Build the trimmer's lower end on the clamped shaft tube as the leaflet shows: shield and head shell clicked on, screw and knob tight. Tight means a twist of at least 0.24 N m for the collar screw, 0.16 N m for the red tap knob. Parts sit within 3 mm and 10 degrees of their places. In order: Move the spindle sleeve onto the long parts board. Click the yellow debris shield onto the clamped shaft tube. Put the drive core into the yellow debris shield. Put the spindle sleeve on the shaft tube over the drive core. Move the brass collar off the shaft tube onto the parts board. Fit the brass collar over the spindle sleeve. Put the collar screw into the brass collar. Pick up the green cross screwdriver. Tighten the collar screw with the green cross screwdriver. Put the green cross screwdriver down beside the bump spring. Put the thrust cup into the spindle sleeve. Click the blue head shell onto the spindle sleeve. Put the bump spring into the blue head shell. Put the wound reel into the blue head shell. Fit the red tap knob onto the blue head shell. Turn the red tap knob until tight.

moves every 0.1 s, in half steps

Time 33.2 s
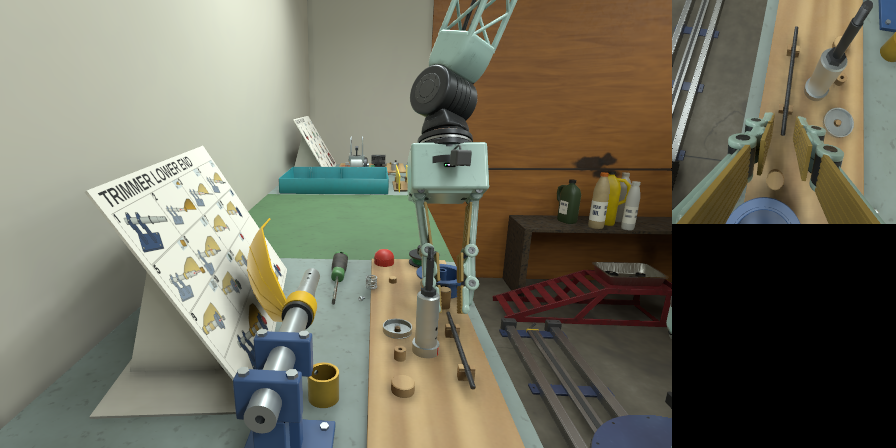C516 R541572399497588453400500508028e597391446

R498520487
R499512493499500502482
R501504498
R498504499
hold
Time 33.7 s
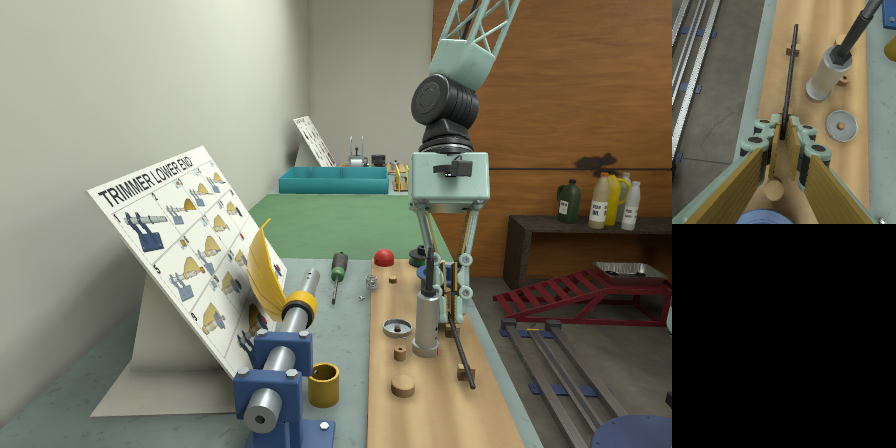C516 R540575397496588452400500508009e594394444

R500500500
R500500500500500500491
hold
R500500500
hold
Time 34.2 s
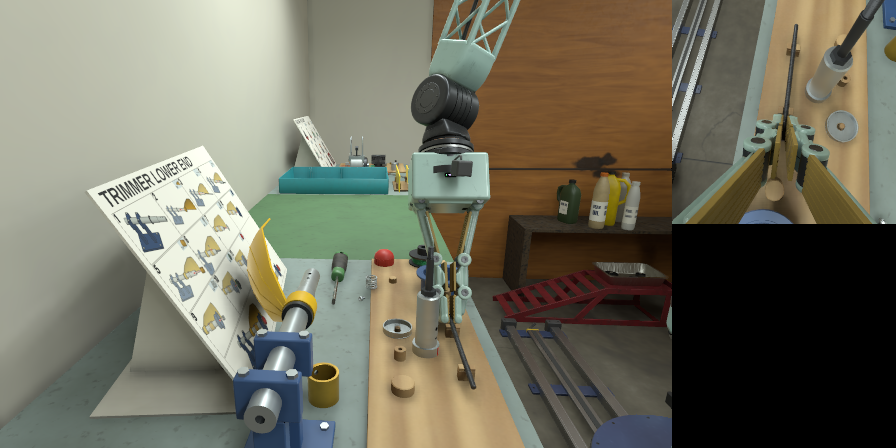C516 R540575397496588452400500508005e594394444

hold
hold
R500476500
R500450500
R502430501
R500428500
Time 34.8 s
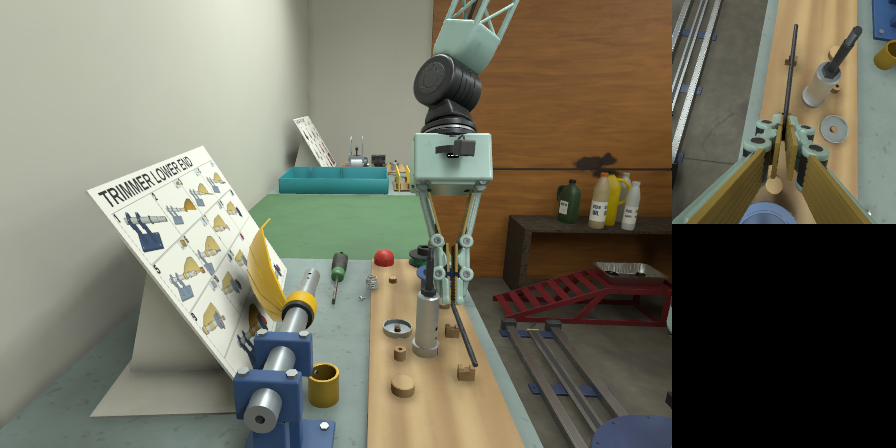C516 R540565398495588452400499508005e601387445

R500426500
R497424501
R492420507500500500500
R481416517501500503500
R459426537499500506500
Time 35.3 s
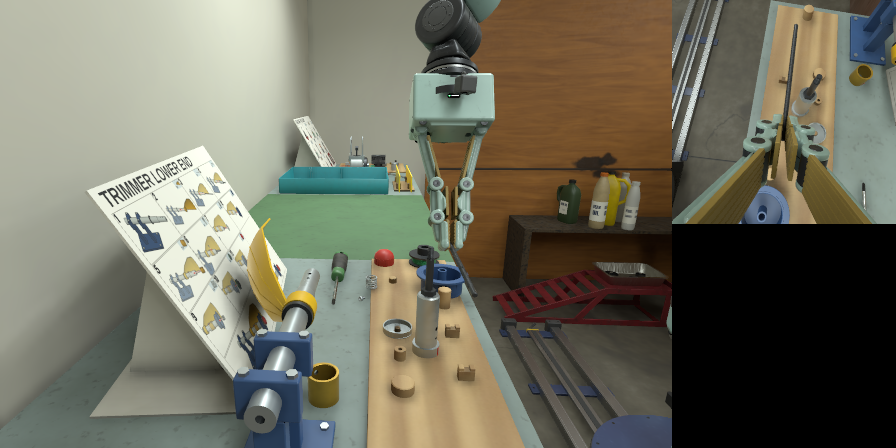C516 R538543399494588453400498509005e614375447

R436442556500498509500
R422464569500498512500
R415482574499500513500
R415506574500502516500
R418526573502502517500
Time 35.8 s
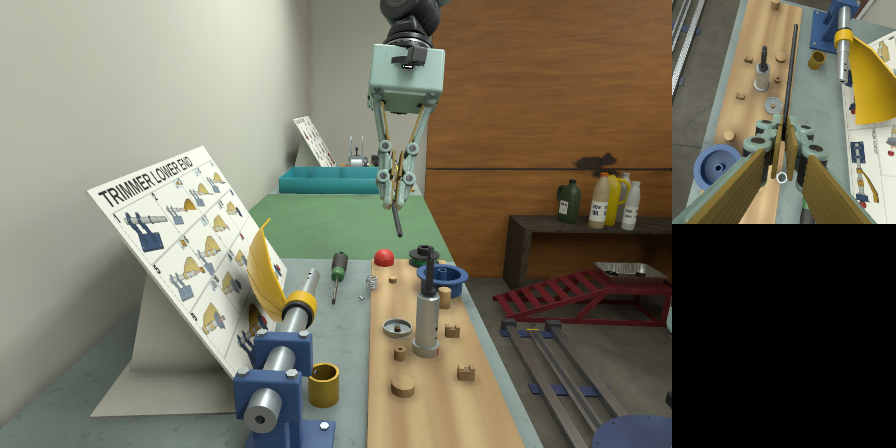C516 R518534418487587453401489507005e612376458

R420542570502504517500
R424556565502504517500
R427566553503502515500
R430564539503502515500
R449548506
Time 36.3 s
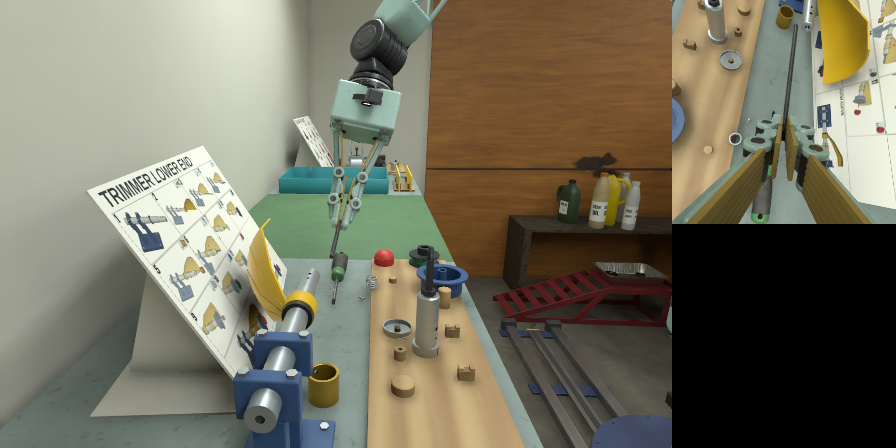C516 R499547433478586454403478507005e597390467

R471526479
R488510477
R497504489503502504500
hold
hold
